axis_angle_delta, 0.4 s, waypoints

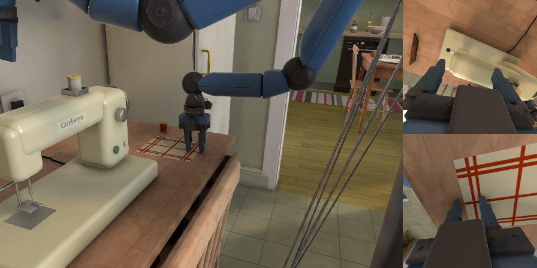R 505 -171 14, -4 0 -100, 100 -1 -4, 37. L 718 345 370, 18 3 -98, 20 -98 0, 94. Camera 165 770 470, 30 -88 -37, -94 -33 3

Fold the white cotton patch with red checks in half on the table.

right position: -10.5 -0.4 0.4; rotation: 0.05 -1.00 0.00 7.3; gripper: 3.7
left position: 0.1 0.0 0.0
